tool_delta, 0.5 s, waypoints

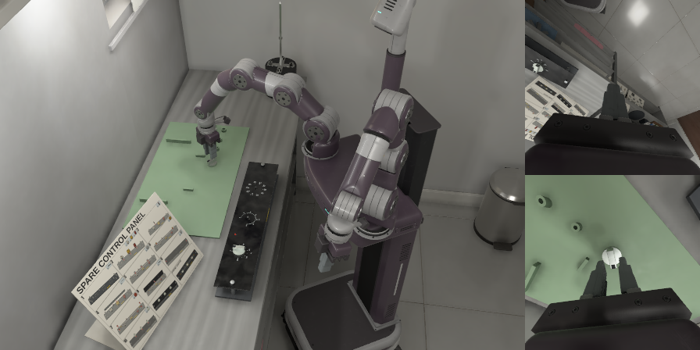R -256 1421 1615, 1 100 0, 66 -1 -75, 25. L 130 1163 853, -20 98 -7, 35 0 -94, 0. Base. Camera 2309, -2 69 72, 100 3 0

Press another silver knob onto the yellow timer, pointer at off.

R500499536501499498500 L500500500500500500500 B500500500
